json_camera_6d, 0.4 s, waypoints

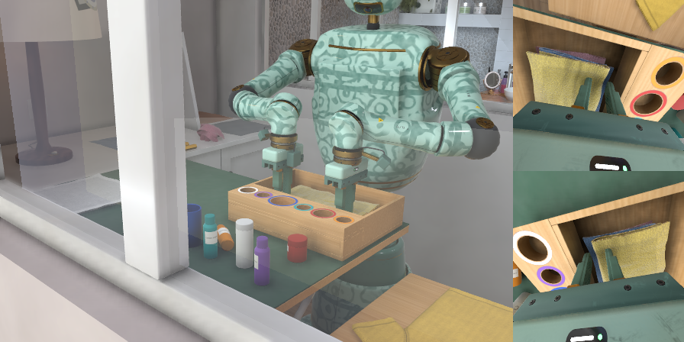R 66 53 1360, -1 95 30, 67 -22 71, 26. L 206 92 1242, -1 95 31, -67 23 -71, 26. Base. Camera 517, 1 -95 -30
{"right": {"position": [0.066, 0.053, 1.360], "rotation": [-0.745, -0.205, 0.635, 0.667, -0.218, 0.712], "gripper": 0.026}, "left": {"position": [0.206, 0.092, 1.242], "rotation": [0.744, 0.212, -0.634, -0.668, 0.225, -0.709], "gripper": 0.026}, "base": [0.000, 0.000, 0.000]}

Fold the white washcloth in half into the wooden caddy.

{"right": {"position": [0.065, 0.021, 1.350], "rotation": [-0.744, -0.206, 0.635, 0.668, -0.216, 0.712], "gripper": 0.029}, "left": {"position": [0.204, 0.059, 1.232], "rotation": [0.743, 0.211, -0.635, -0.669, 0.224, -0.709], "gripper": 0.029}, "base": [0.000, 0.000, 0.000]}
